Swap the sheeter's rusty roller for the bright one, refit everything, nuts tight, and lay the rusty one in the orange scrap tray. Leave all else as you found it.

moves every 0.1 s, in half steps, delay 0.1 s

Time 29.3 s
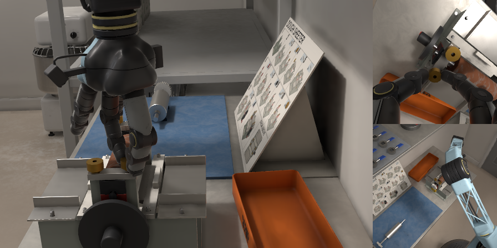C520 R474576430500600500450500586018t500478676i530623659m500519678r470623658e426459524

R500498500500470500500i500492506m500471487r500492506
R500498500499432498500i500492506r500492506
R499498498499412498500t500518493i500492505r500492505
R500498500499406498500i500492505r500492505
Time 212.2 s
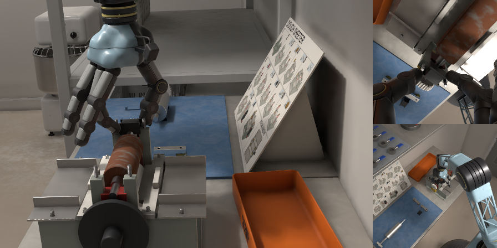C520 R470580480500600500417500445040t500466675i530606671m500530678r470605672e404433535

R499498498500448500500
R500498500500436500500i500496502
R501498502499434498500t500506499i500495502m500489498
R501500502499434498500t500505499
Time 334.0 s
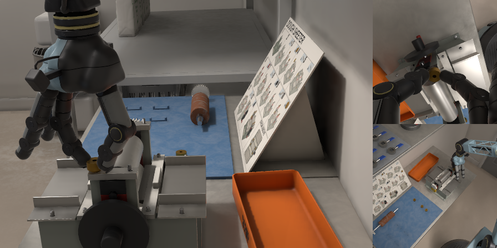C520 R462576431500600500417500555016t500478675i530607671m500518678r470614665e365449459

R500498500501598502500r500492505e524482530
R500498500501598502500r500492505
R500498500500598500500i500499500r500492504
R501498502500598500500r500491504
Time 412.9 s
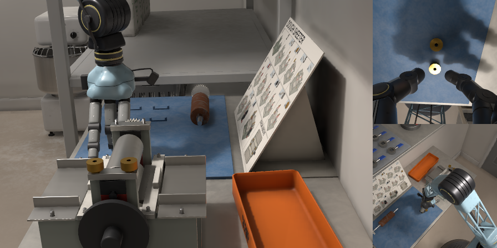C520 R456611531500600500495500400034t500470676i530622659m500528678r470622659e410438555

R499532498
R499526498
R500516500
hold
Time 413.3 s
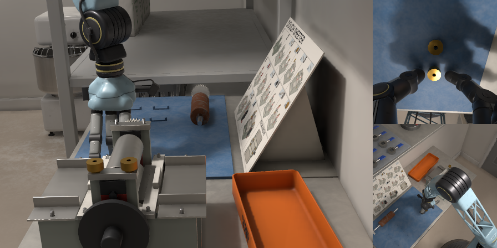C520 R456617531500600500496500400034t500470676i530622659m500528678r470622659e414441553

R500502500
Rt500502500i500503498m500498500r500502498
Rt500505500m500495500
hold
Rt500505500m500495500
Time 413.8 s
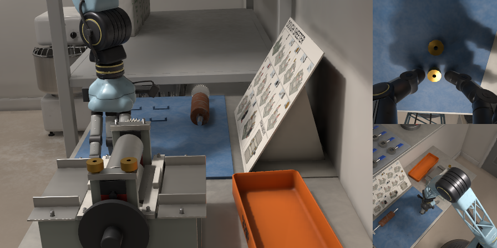C520 R456617531500600500496500400032t500471676i530623658m500527678r470622660e414442553

Rt500505500m500495500
Rt500505500m500495500
Rt500505500m500495500
Rt500502500m500499500
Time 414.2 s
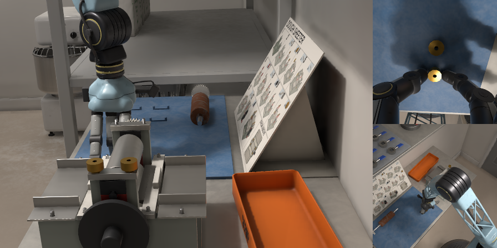C520 R456617531500600500496500400022t500476676i530625657m500521678r470621660e414442553

Rt500507497i500497502m500490496r500502498
Rt500514494i500493506m500479491r500498501
Rt500519492i500493506m500471487r500494505
Ri500492506r500493506
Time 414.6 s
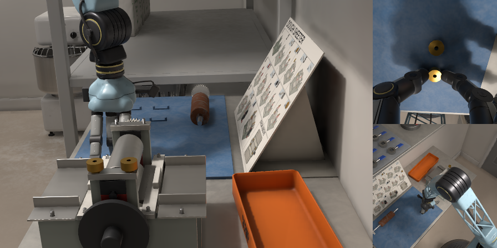C520 R456617531500600500496500400018t500478676i530622659m500520678r470620661e414442553

Ri500492506r500494504
Ri500492506r500495504
Ri500492505r500495503
R500498500i500492505r500494504
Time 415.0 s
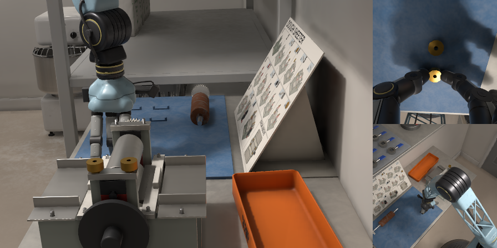C520 R456617531500600500495500400017t500479675i530613666m500519677r470611668e414442553

R500490500i500492505
R500478500500494500500i500492505r500495503
R500470500500478500500i500492504
R500464500500458500500i500493503
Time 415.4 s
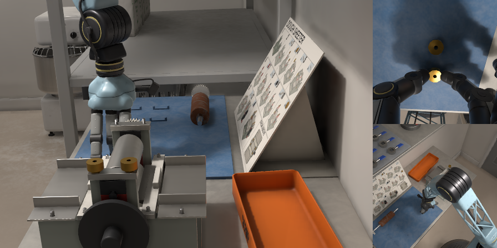C520 R456615531500600500497500400017t500479675i530603672m500519677r470605672e413441553

R500456500500440500500i500495502r500498501
R499446498498428501500i500496502r500498501
R499436498500416500500
R500432500500406500500
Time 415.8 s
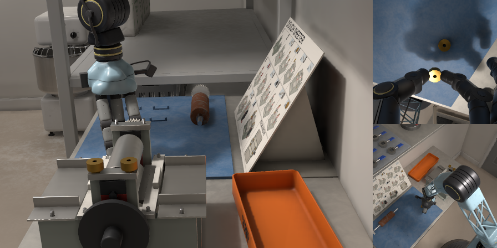C520 R456606531500600500537500407017t500479675i530596675m500519677r470602673e406434550

R500430497500402500500r500498501
R500428497500402500500
R501428494500402500500
R501430489500404500500
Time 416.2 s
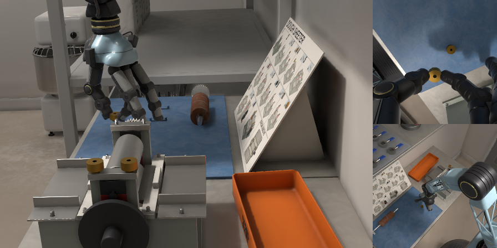C520 R456591531500600500588500453017t500479675i530594676m500519677r470601674e394425543

R502434483500406500500
R502438480498410501500
R503442475498412501500
R505446471500414500500
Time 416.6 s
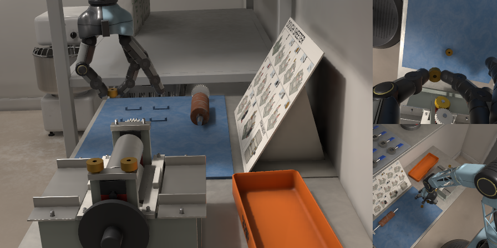C520 R456577528500600500598500521017t500479675i530594677m500519677r470600674e383419535

R505452465500416500500
R506458459500418500500
R506464457500418500500
R508474450500420500500
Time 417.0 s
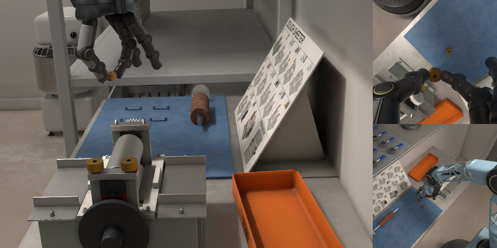C520 R457567521500600500567500574017t500479675i530594677m500519677r470600674e375416529

R507480445500422500500
R509488444498420501500
R509492441498418501500
R508498443500418500500
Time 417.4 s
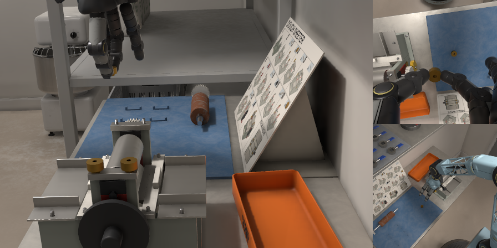C520 R459562510500600500514500599017t500479675i530594677m500519677r470600674e373416521

R509498441499420498500
R508500443499420498500
R509500441499418498500
R508500440500418500500
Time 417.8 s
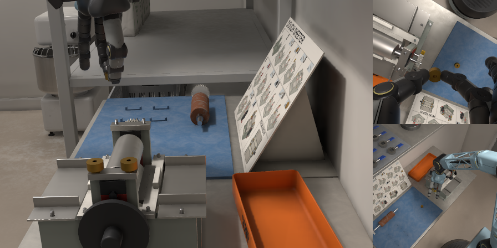C520 R461562498500600500456500590017t500479675i530594677m500519677r470600674e373419511

R508502443500420500500e498518453
R507506448499424498500
R506512457499434498500
R504516466500446500500e491526438
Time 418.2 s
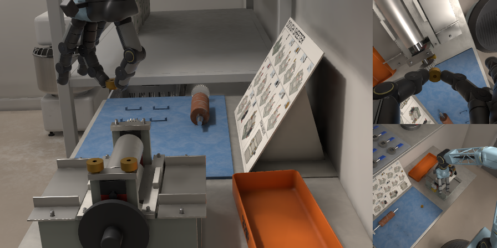C520 R463563486500600500413500550017t500479675i530594677m500519677r470600674e372423500

R504516479500460500500e487528433
R501512489499476498500e488520450
R500508497499488498500e494510474
Re498504491
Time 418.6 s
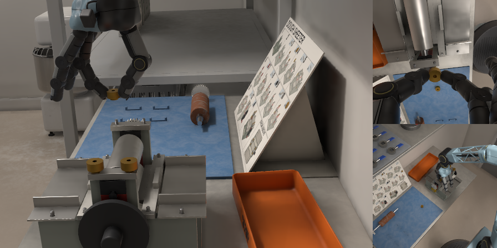C520 R464566480500600500402500521017t500479675i530594677m500519677r470600674e371428488

hold
R500500500500500500500
hold
R500504500
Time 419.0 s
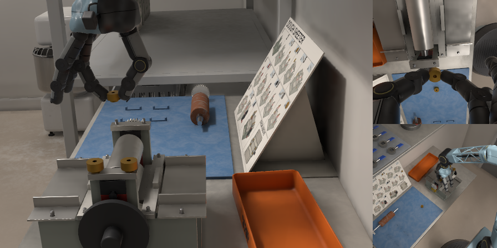C520 R464566480500600500402500519017t500479675i530594677m500519677r470600674e371429487

R498512501e501508489
R498524501e503518475
R499534498e504526463
R500532497e504526463
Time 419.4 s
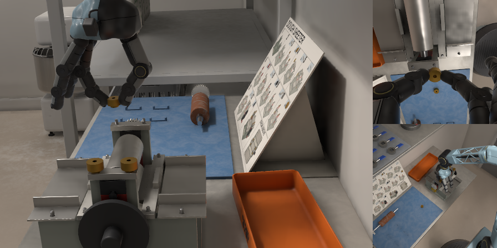C520 R464570481500600500402500519017t500479675i530594677m500519677r470600674e371430484

R500522500e502520470
R500512503e501512482
R498510501
R500508500
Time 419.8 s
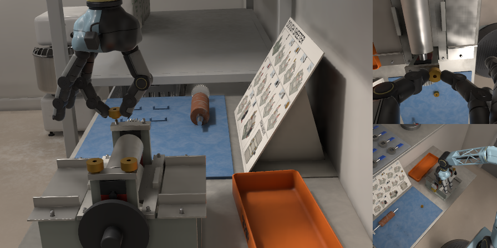C520 R464575481500600500402500519017t500479675i530594677m500519677r470600674e372435478

R500508500
R500506500
hold
hold
